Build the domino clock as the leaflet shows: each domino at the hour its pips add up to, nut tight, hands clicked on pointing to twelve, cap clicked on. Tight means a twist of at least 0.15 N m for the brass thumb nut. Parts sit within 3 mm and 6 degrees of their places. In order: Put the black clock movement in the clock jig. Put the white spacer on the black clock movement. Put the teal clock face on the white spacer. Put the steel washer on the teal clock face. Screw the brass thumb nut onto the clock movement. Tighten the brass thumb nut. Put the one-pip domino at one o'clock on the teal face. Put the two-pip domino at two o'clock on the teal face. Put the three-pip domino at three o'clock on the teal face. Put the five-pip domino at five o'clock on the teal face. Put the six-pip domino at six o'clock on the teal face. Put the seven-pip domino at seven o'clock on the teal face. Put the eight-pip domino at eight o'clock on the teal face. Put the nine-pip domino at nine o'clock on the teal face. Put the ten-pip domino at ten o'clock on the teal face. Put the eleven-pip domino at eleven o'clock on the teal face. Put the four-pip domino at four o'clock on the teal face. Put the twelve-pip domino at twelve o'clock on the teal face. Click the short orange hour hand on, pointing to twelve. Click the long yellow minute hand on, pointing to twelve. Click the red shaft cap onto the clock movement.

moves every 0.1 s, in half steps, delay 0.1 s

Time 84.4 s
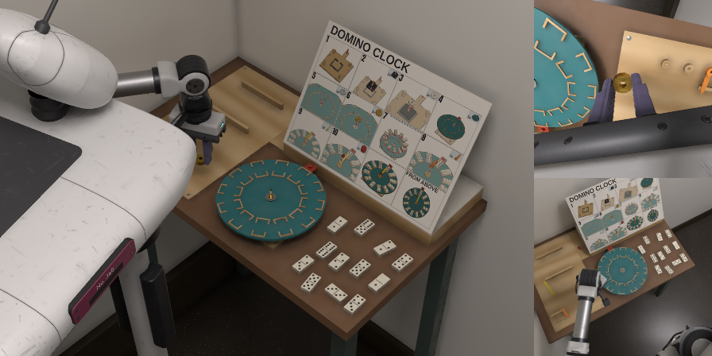C545 R460837603500600500403500526023e374778578

R599500454500390500500
R599502454500388500500
R601500454500388500500
R594500456501394498500
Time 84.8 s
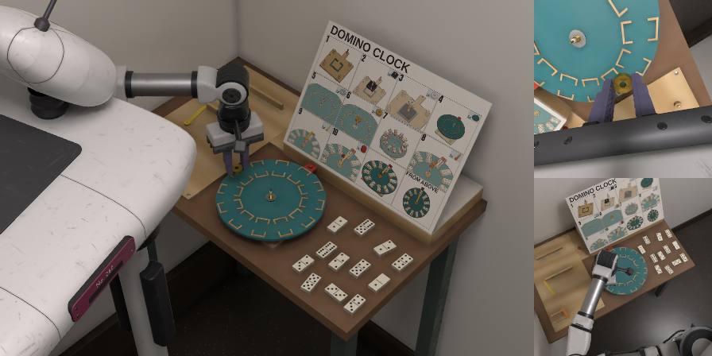C545 R480837594500600500412500452023e391777588

R572512466501420498500
R544522480501450498500
R520520492498476499500
hold
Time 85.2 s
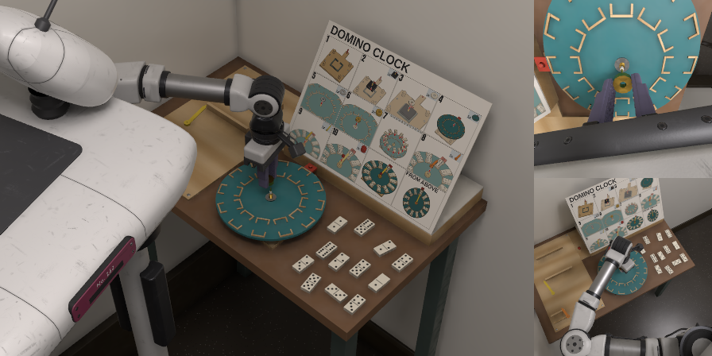C545 R495839587500600500451500413023e406777594

R500500500
hold
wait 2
R498504499
R498508499
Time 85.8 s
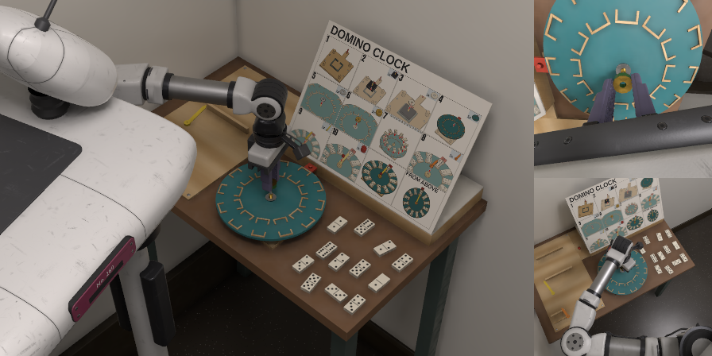C545 R496840587500600500455500411023e406778594

R498510499
R500512500
R500512500
R500512500
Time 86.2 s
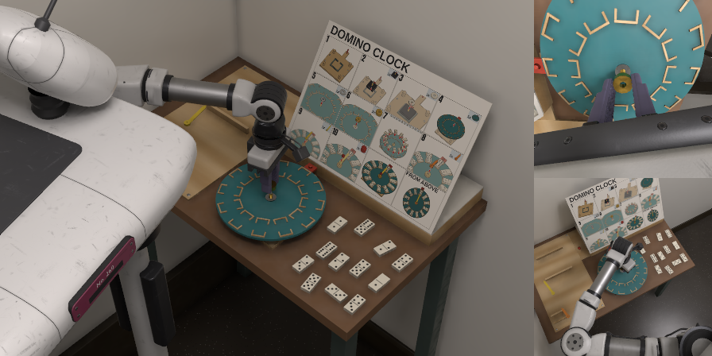C545 R495841587500600500455500411023e406779594

R500512500
R500512500
R500512500
R500512500
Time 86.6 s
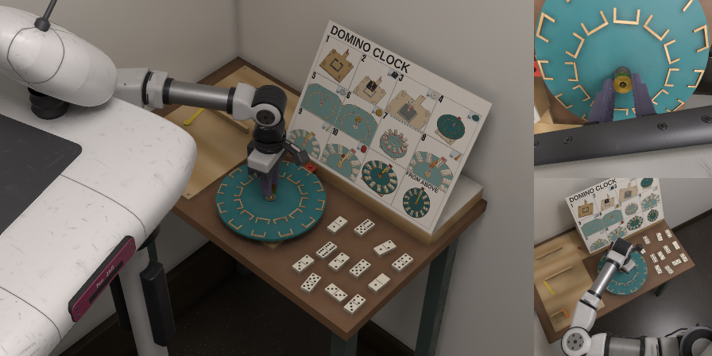C545 R495844587500600500455500411023e406780594

R500510500500512500500
R500506500500526500500
R500504500500536500500
R500502500500540500500
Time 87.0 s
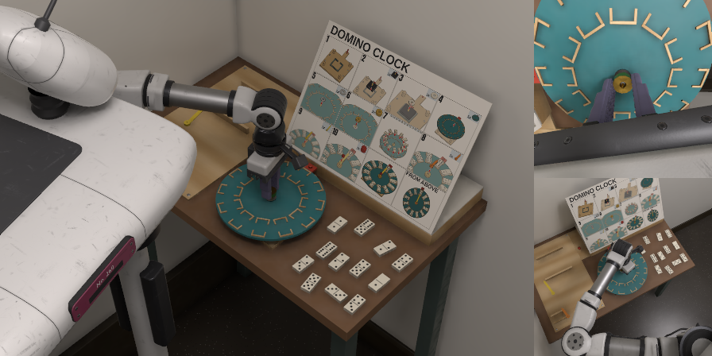C545 R495846587500600500448500415023e406781594

R500502500500540500500
R500502500500540500500
R500506500500528500500
R500510500500514500500
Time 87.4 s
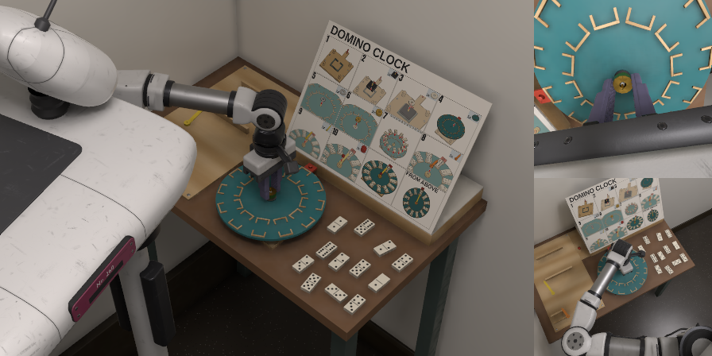C545 R495847587500600500426500432023e406780594

R500512500
R500512500
R500512500
R500500500
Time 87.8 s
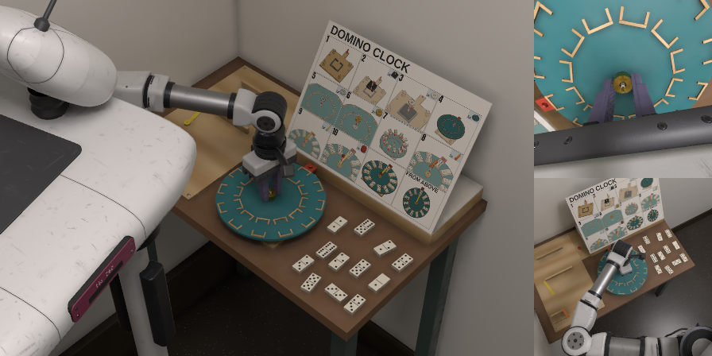C545 R495848587500600500422500437023e407781594

hold
hold
hold
hold
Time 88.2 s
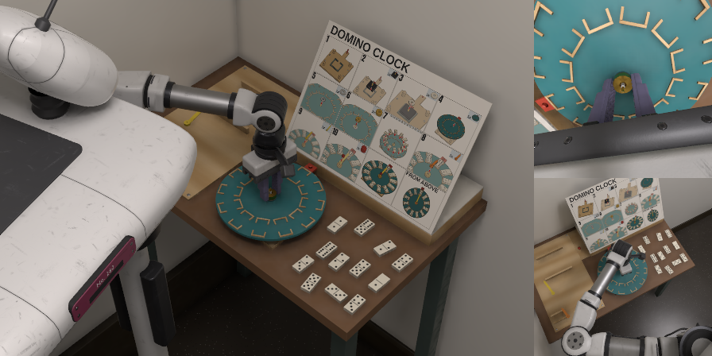C545 R495848587500600500422500437023e407781594

hold
R502502501
R502502501500508500500
R502502501500548500500
R500502500500594500500
R500502500500622500500
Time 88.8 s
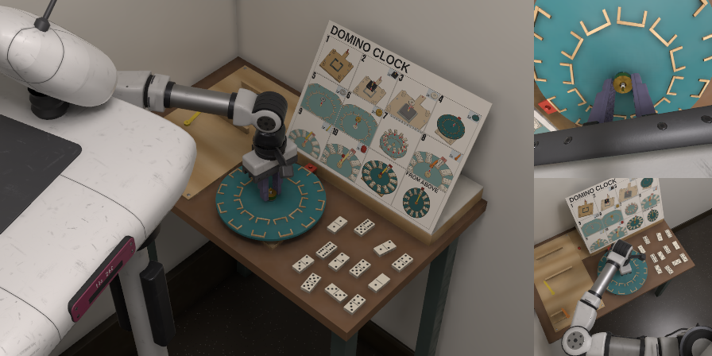C545 R496848587500600500416500446023e407780594

R500502500500628500500
R500502500500628500500
R501502498500628500500
R501502498500628500500e502502501
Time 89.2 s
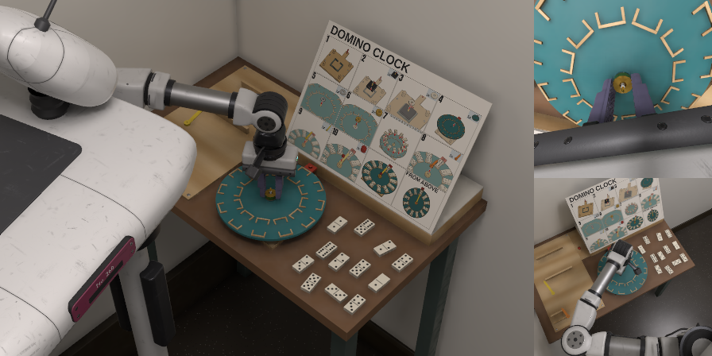C545 R496848587500600500404500529023e407778594

R501502498500628500500
R500502500500628500500
R500502500500628500500
R500504500500628500500
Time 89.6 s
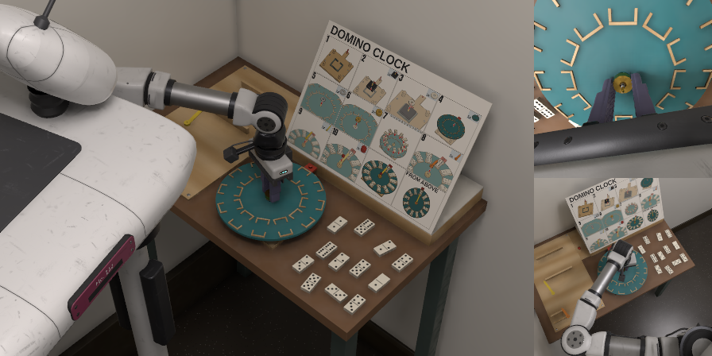C545 R496848587500600500462500592023e407777594

R500504500500628500500
R498504499500628500500e498500499
R498504499500628500500
R498504499500626500500
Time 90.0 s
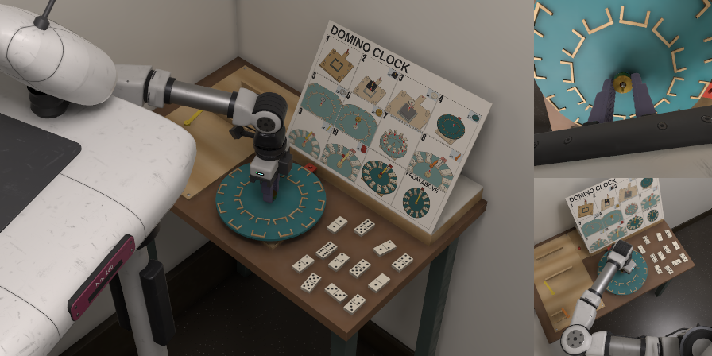C545 R496848587500600500547500588023e407776594

R500504500499626502500
R500504500499628502500
R499504502500628500500e500502500
R499504502500628500500
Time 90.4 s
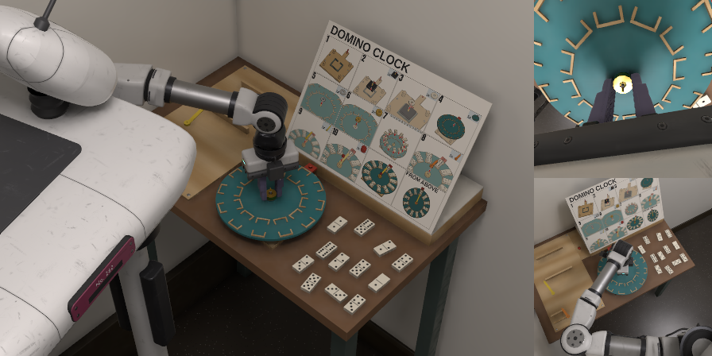C545 R496848587500600500598500520023e408775594

R499504502500628500500
R499504502500628500500
R499504502500628500500e498500499
R499504502500628500500
